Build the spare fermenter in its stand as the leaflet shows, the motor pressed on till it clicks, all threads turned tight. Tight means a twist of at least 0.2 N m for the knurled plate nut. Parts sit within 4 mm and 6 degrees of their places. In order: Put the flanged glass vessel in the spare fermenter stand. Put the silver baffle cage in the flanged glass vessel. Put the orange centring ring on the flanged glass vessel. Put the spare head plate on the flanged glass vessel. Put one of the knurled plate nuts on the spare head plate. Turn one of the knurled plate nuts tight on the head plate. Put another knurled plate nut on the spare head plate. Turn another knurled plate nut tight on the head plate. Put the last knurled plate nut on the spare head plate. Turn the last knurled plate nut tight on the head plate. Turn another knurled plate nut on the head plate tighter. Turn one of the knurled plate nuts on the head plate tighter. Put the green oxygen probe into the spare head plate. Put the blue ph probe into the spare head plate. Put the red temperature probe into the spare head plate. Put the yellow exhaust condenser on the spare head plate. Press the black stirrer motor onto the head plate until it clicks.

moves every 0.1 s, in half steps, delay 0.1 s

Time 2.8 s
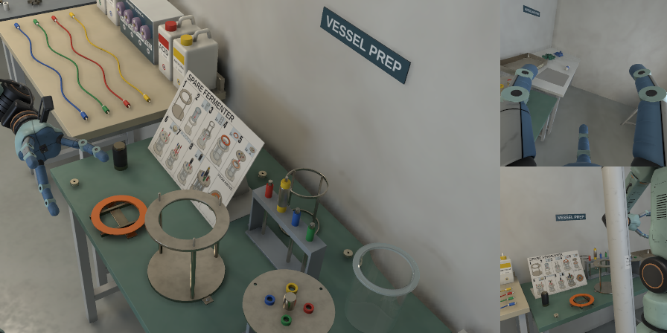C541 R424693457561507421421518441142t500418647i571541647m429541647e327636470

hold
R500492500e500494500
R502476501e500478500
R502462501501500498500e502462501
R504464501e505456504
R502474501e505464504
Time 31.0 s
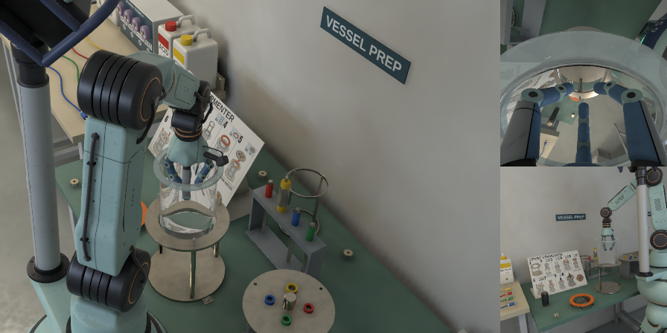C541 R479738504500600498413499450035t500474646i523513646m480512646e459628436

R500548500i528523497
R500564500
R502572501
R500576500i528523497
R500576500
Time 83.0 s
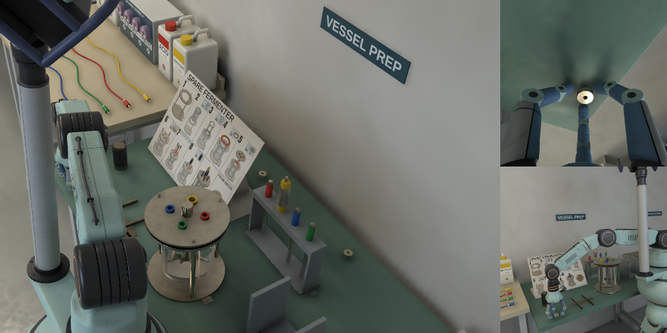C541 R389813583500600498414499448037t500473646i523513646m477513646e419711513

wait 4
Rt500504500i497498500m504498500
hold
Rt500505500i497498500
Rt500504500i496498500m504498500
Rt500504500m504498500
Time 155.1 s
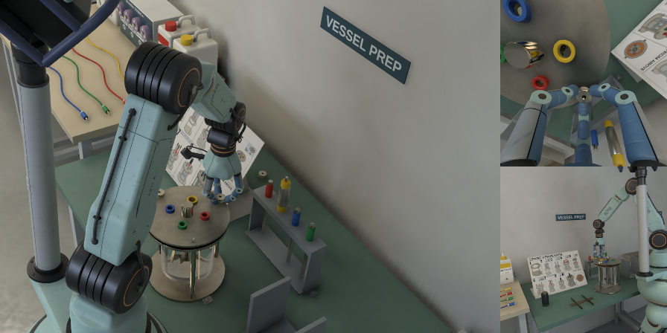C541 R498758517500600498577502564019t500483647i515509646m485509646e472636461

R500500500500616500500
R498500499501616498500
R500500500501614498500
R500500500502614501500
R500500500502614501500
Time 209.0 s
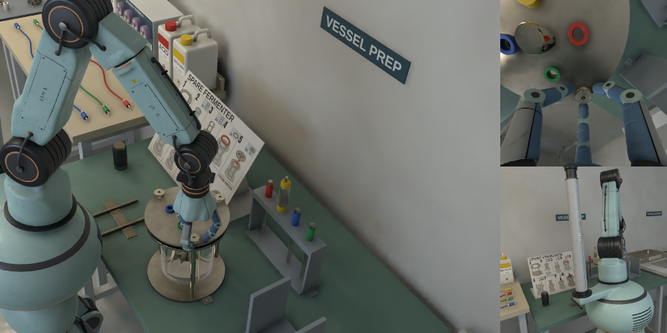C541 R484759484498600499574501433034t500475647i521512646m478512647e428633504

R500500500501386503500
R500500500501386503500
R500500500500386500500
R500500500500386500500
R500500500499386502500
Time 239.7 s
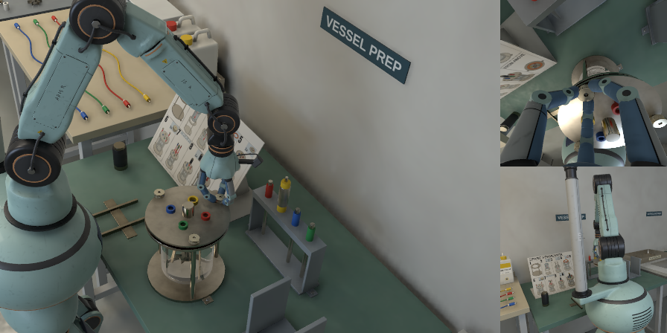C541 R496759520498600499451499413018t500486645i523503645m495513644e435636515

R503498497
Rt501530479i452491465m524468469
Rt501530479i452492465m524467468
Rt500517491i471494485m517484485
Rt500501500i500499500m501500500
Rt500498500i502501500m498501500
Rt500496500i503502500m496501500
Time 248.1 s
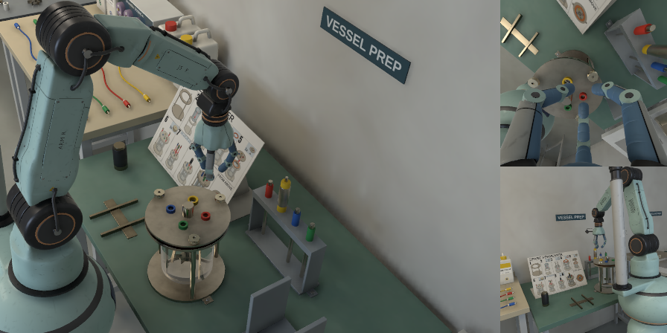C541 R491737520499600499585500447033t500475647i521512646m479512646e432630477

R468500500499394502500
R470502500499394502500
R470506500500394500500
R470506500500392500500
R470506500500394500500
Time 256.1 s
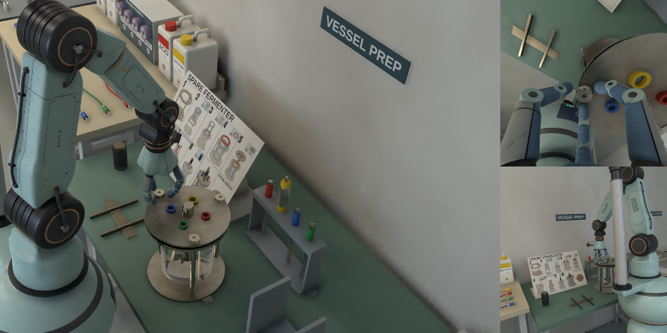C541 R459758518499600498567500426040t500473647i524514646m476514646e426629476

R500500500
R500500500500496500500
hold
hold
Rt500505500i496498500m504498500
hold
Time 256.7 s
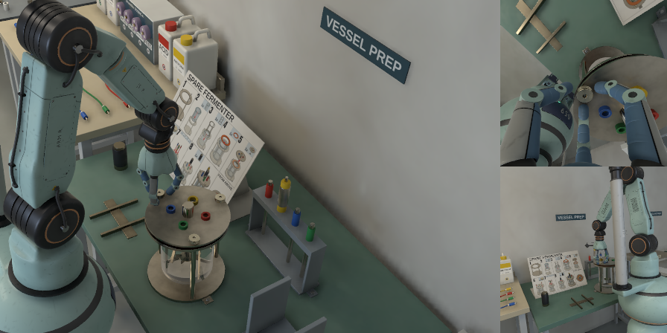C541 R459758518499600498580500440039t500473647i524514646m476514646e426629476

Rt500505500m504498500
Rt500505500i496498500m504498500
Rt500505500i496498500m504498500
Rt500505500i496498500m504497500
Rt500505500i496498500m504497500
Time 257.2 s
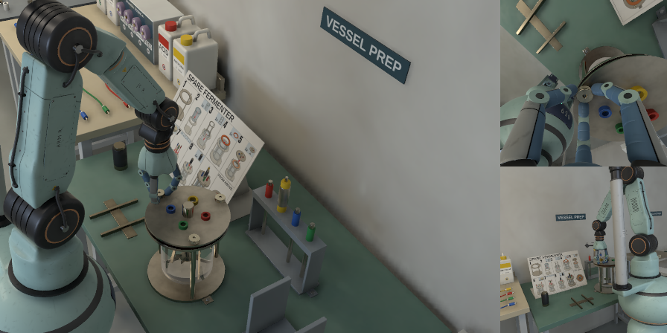C541 R459758518499600498580500440025t500481647i519511647m482511646e426629476

Rt500500499i501500500m504497500
Rt500500499m504498500
Rt500502499i499499499m501500500
Rt500515494i482490491m515492491
Rt500524488i471483482m525485482
R500500500500504500500t500527484i468481477m529483477
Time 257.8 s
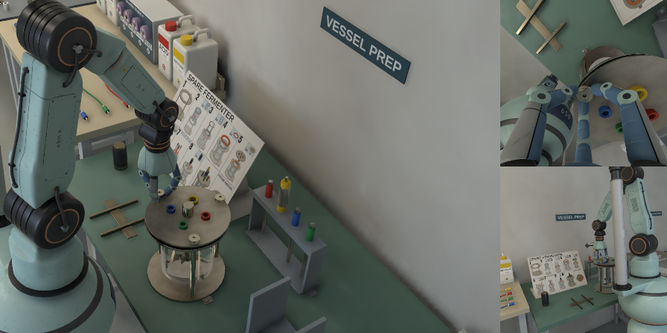C541 R459759518499600498580500440019t500483647i517511646m487508646e426629476

R498500499500526500500
R498500499500548500500t500525485m528485479
R498500499500556500500i470479477
R497500501500558500500m528486479
R497500501499560502500
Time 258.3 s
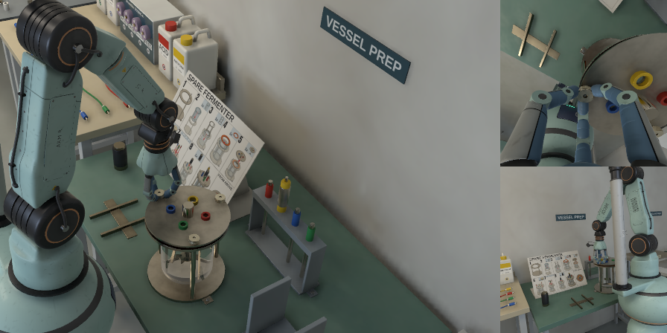C541 R459759518499600498554499416017t500484646i517511646m488506645e426629476

R497500501499556502500t500526484i467479475m529485477
R497500501500536500500t500529481i464477470m532483473
Rt500532478i461476465m535481468
Rt500533477i459475463m536480466
hold
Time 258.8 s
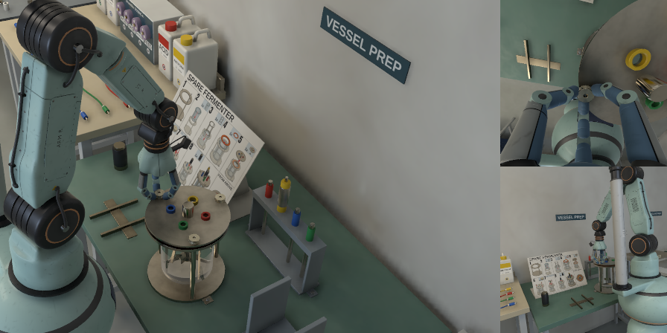C541 R459759518498600499524499403017t500485646i517511646m489507645e426629476

R498500499500504500500i460475464
R498500499500524500500
R499498502499546502500
R499498502499556502500
R499500502500554500500
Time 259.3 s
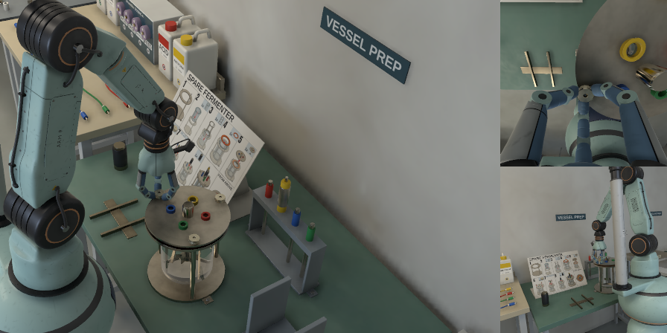C541 R459759518498600499501499400017t500485646i518511646m489506645e426629476

R499500502500534500500t501529482i464477471m531484475
Rt501524486i469479477m526487481
Rt501527483i466478472m529485476
Rt501530480i461476467m532482472
R498500499500502500500t501526485i466478474m527485479
R500500500500518500500t501524486i468479476m526486481
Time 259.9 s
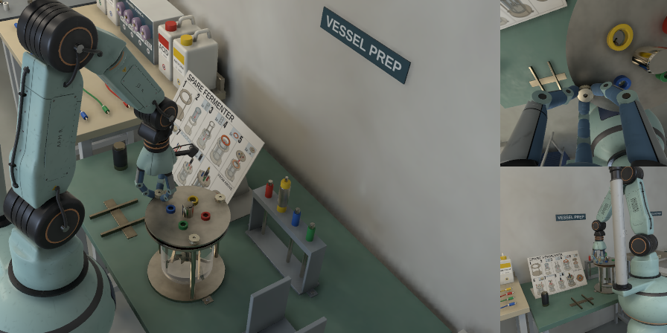C541 R459759519498600499480498402017t500485646i518510646m489507645e426629476

R499500502499532502500t501526484i466479473m527485478
R499500502499524502500t501529481i462478468m530483474
Rt501532478i458477463m532480470
Rt501533477i457476461m534479468
Rt501533477
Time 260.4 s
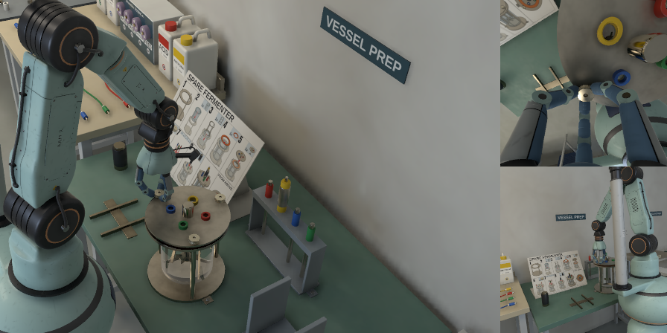C541 R459759519498600498464498407017t500485646i519509646m490508645e426629476

Rt501526484i465480474m527484478
Rt500509496i486492494m510494494
Rt500499500i501500500m499501500
Rt500497500i502501500m497502500
Rt500495500i504502500m496502500
Rt500490500i506505500m489505501
Rt500490500i506506499m489505501
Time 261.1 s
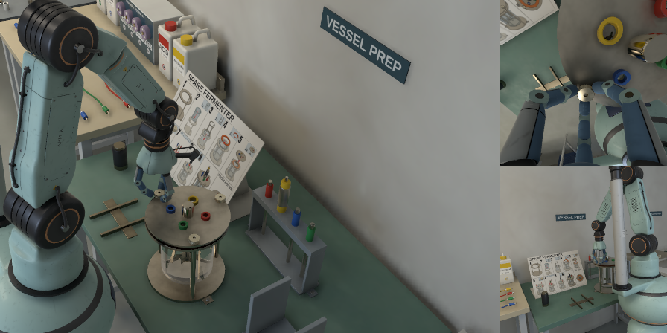C541 R459759519498600498465498407025t500480646i523511647m486510645e426629476

Rt500494500i506506499m492503501
Ri502502500
Ri497498500m498500500
hold
hold
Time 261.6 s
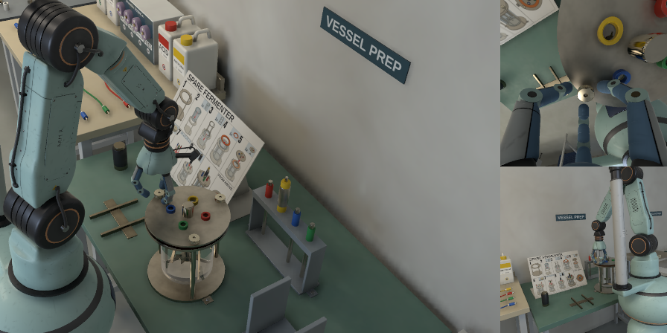C541 R459759519498600498464498407041t500472646i526515646m477513646e426629476

R500500500500492500500
R501500498500452500500
R501500496501410498500
R501500496503390499500
R501500496502386501500
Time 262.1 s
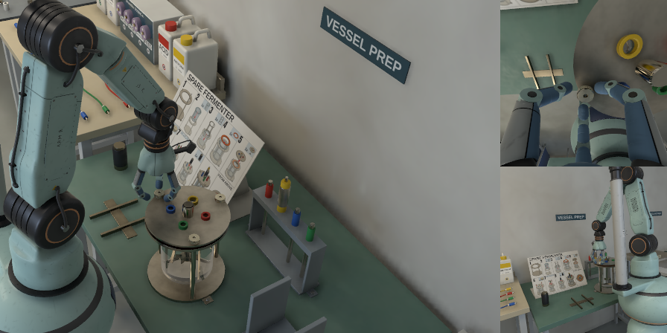C541 R459759518499600498510499400040t500472646i524514646m476513646e426629476

R503500497500384500500
R503498497500394500500
R501498498500434500500
R500500500
hold
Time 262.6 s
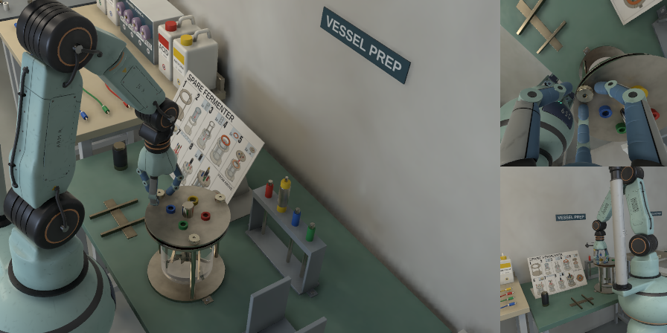C541 R459759518498600498581500441040t500472646i524514646m476513646e426629476

hold
Rt500504500i497498500m504498500
hold
Rt500504500i497498500
Rt500504500i497498500m504498500
Rt500504500i497498500
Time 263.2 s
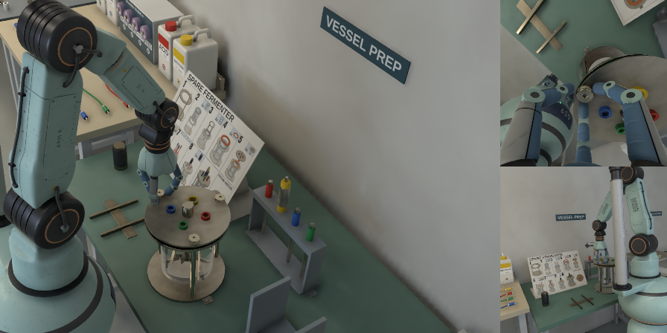C541 R459759518498600498581500441033t500476646i521512646m479512646e426629476

Rt500504500i497498500m504498500
Rt500504500i496498500m504498500
Rt500504500i501501500
Rt500504500m504498500
Rt500499500m504498500
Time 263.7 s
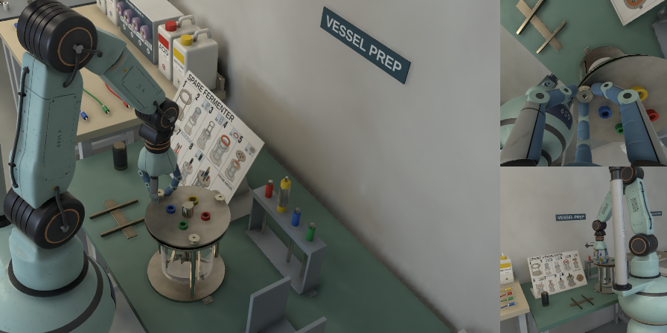C541 R459759518498600498581500441024t500482647i520511647m484509646e426629476

Rm504498500
Rt500508497i491495497m508495496
Rt500521490i475486486m523486484
Rt500523488i472484483m526485480
R500500500500504500500t500523487i472483481m527485479
R500500500500524500500t500525484i470480477m530484475
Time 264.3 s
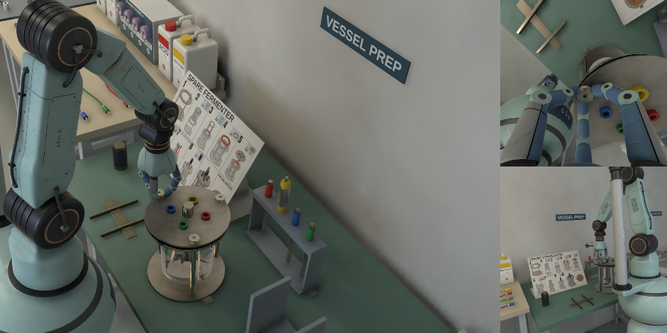C541 R459759518498600498580500440018t500484646i517512646m488506645e426629476

R499498502500546500500t500525485i470480478m529485477
R499498502500558500500t500525484i469481477
R499498502500560500500t500528482i465480472m531482473
R501498503500560500500t500531479i461479468m533480469
R501498503500556500500t500532477i460478465m534479467
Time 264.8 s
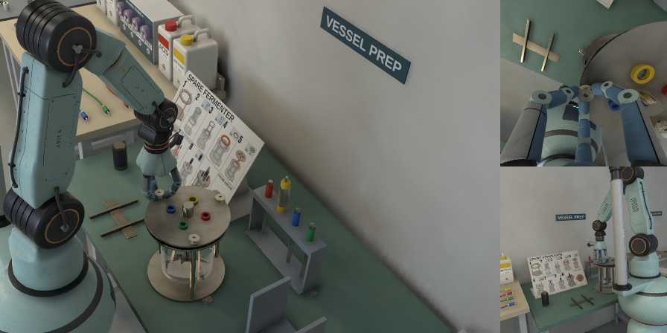C541 R459759518498600499550500414017t500485645i519510646m490507645e426629476

R501498503500536500500
hold
hold
R502498501500524500500
R501498503500550500500
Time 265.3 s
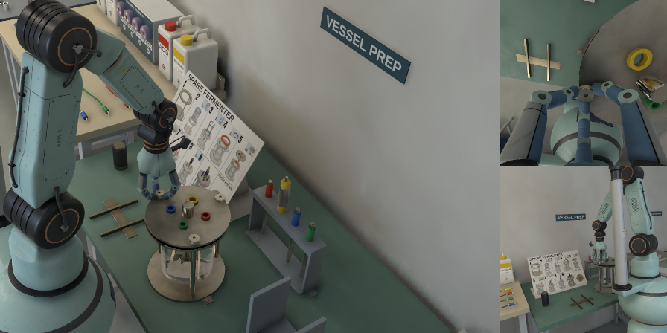C541 R458759518498600499523499403017t500485645i519510646m490507644e426629476

R501498503500558500500
R503498503499556502500t500531478i459479465m533479468
R504498501499536502500
Ri457481465m531478469
hold
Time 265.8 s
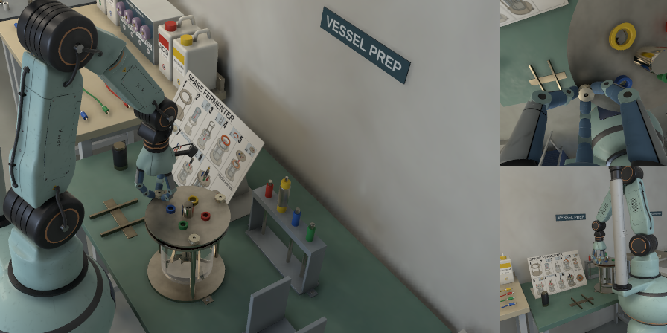C541 R458759519498600499481498402017t500485645i521509646m492508644e426629476

hold
R503498499500520500500
R504498501500538500500
R503498499500528500500t501531478i457482464m531477469
R503498499
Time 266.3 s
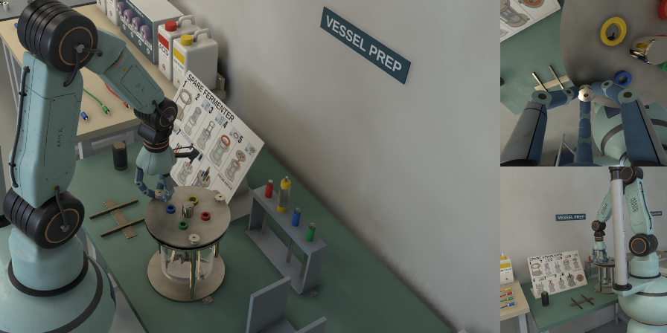C541 R458759519498600499465498406017t500485645i520509646m491508644e426629476

hold
hold
Rt500517491i475489486m517487487
Rt500501500i500499500m501500500
Rt500498500i502501500m499501500
Rt500496500i503502500m497502500
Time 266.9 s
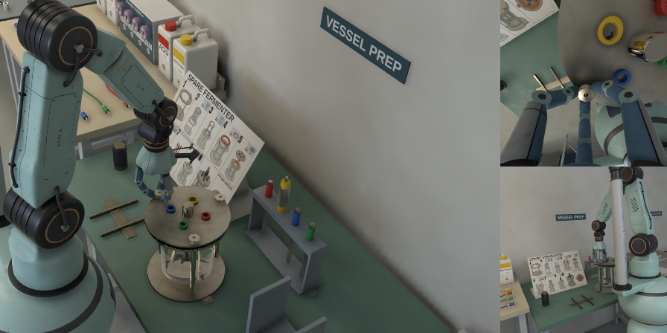C541 R458759519498600499464498407020t500484646i522510646m490509645e426629476

Rt500491500i505505500m490505500
Rt500490500i505505500m487505500
Ri502503500m489504501
Ri498500500m494501501
R500500500500474500500t500499501
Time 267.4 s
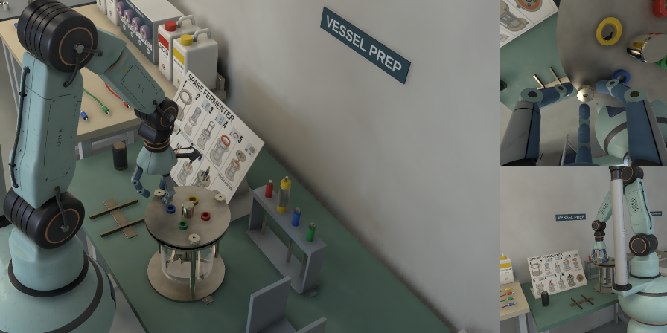C541 R459759519498600499464498407040t500473646i527515646m477514646e426629476

R501500498500428500500
R501500496500398500500
R503500497500388500500
R503500497500384500500
R501500496502386501500
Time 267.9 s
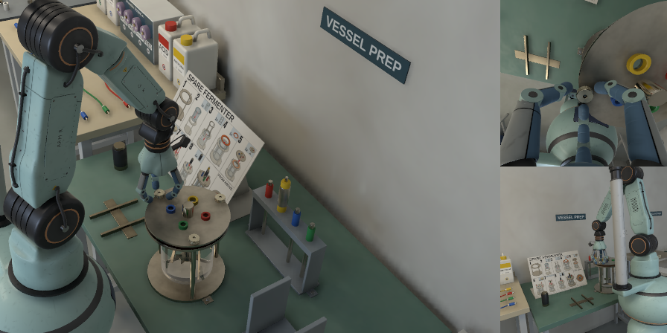C541 R459759518498600498541499409039t500472647i524514646m476514646e426629476

R501500498502412501500
R501500498500460500500
hold
hold
Rt500505500i496498501m504498501
hold
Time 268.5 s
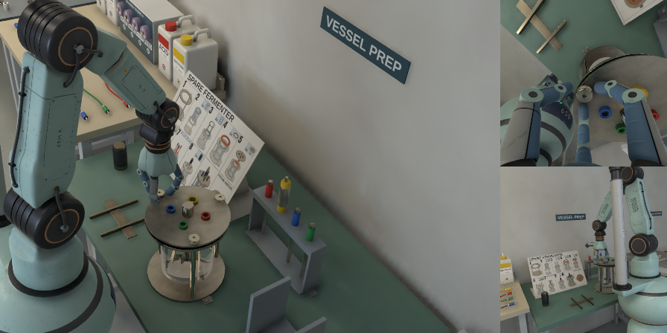C541 R459759518498600498580501440039t500472647i524514646m476514646e426629476

Rt500505500i496498500m504498500
Rt500505500i495497500m505497500
Rt500505500i495497500m505497500
Rt500505500i495497500m505497500
Rt500505500i500500499m505497500
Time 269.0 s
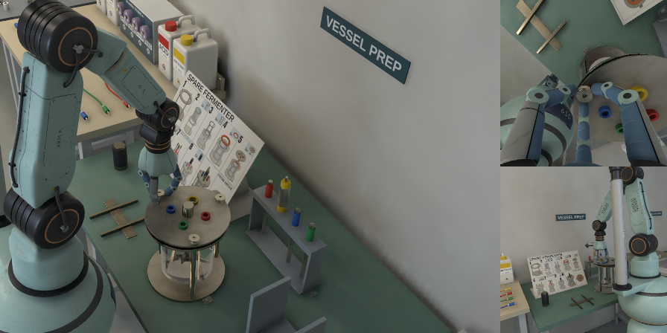C541 R459759518498600498580501440026t500480647i519511647m482511647e426629476

Rt500500499m505497499
Rt500500499m505497499
Rt500509496i488493495m509494495
Rt500522489i472484484m523486484
R501500503t500528484i466480476m530483475
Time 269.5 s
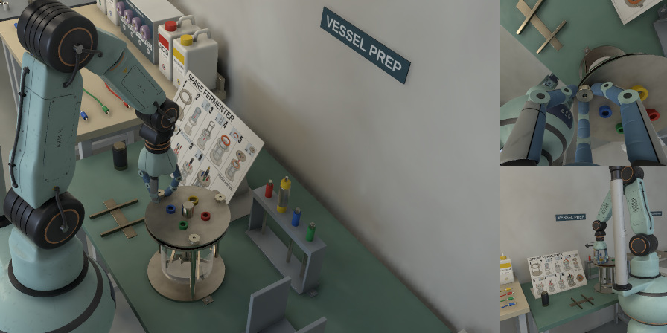C541 R459759518498600498580501440020t500482646i518511646m487507647e426629476

R499500502500504500500i468480477m530484477
R499498502501524498500t500527484i467478475m531484475
R499498502500546500500t500530481i464476470m534482471
R499498502500558500500t500532479i462476467m535480468
R499498502500560500500t500533477i458476462m536478465
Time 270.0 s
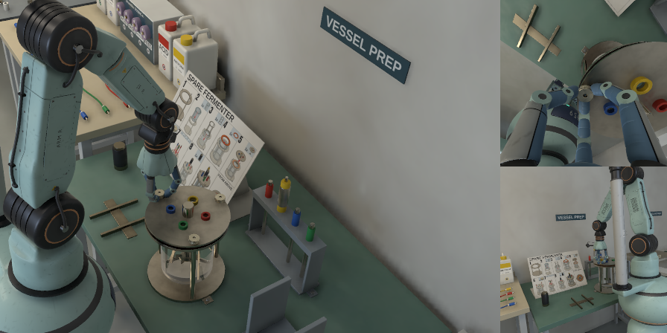C541 R459759518498600498564500423017t500484646i519509646m490508645e426629476

R501498504500560500500i457478463
R502498505500558500500i455480463m532476467
R504498506500536500500i453482463m529475468
R504498506500514500500i452484462
hold
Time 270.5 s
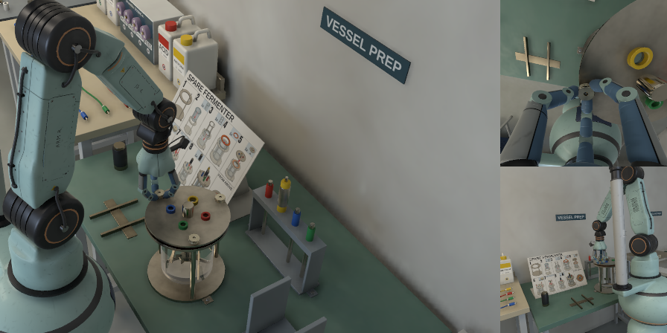C541 R458759518498600498526499403018t500485646i523505646m494510644e426629476

Rt501533477i451484462m528474468
hold
Rt501526484i460483472m525481477
Rt500509496i485494494m509492494
Rt500499500i501500500m500501500
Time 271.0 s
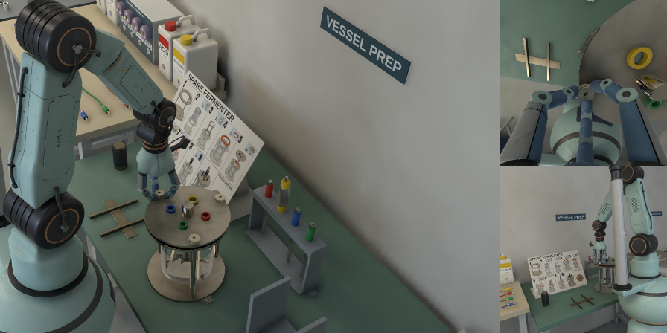C541 R458759518499600498526499403018t500485646i522507647m493510645e426629476

Rt500497500i503501500m498501500
R506500502t500495500i504501500m497502500
Rt500490500i506506500m487504500
Rt500490500i503506500m484504500
Rt500494500i501506500m486502500
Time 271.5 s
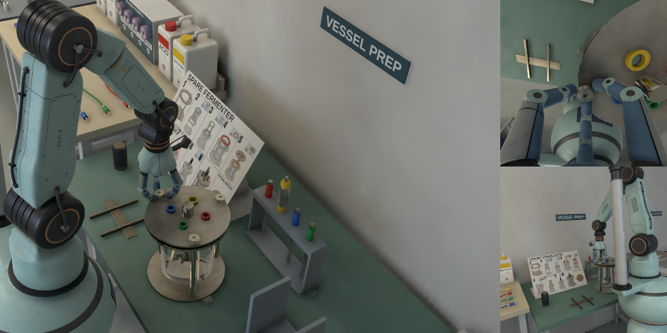C541 R459759518498600498525499403033t500476646i527510647m485514646e426629476

Rm494500500
Ri498501500m499499501
R500500500500494500500i497500500
R501500498500462500500
R503500499500428500500
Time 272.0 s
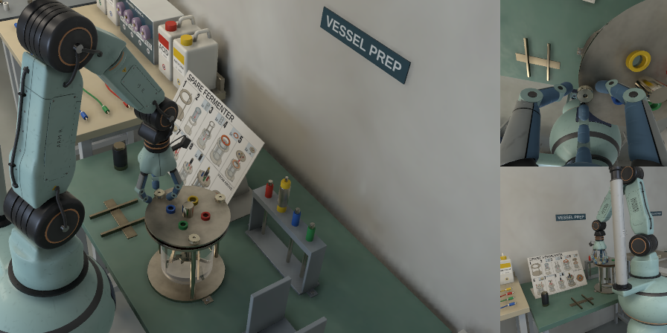C541 R459759518498600498531499405041t500472646i526514647m476514647e426629476

R503500499500414500500
R503500499500416500500
R501500498502448501500
hold
R500500500500498500500
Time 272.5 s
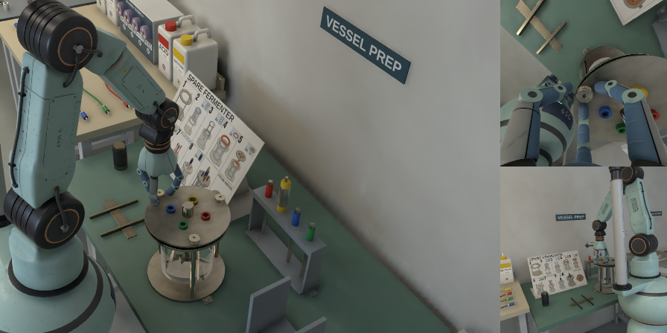C541 R459759518498600499580501441040t500472646i524514647m476514647e426629476

hold
hold
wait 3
Rt500504501i495497500m505497500
hold
Rt500505500i495497500m505497500
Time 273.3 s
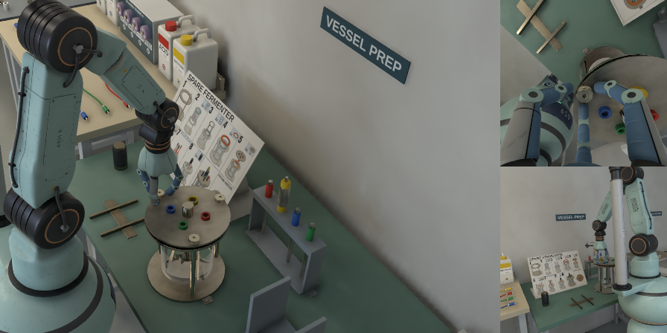C541 R459759518498600499580501441036t500474647i523513647m478513647e426629476

Rt500506500i495497500m505497500
Rt500506500i495497500m505497500
Rt500505500i497499500m505497500
Rt500506500i500500499m505497500
Rt500501499m505497499
